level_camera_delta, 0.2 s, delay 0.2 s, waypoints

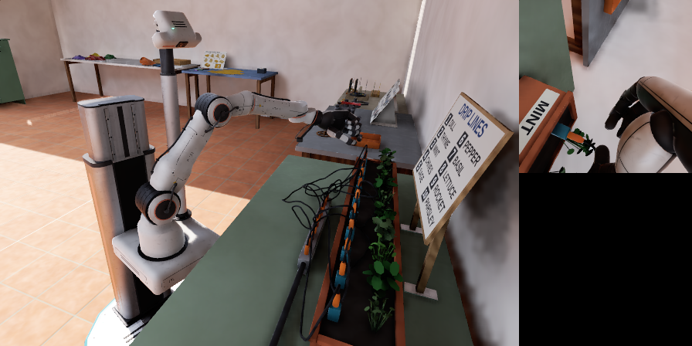R 436 419 1226, 73 34 -60, 63 2 78, 16, tips 24 40 155, 25 93 156, 9 62 105, -14 57 94, -30 55 84. Base. Camera 1420, 1 43 90, 100 -3 0

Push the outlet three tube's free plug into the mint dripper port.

R474470512508500510500t500500500i500500500m500500500r500500499l500500500 B500500500
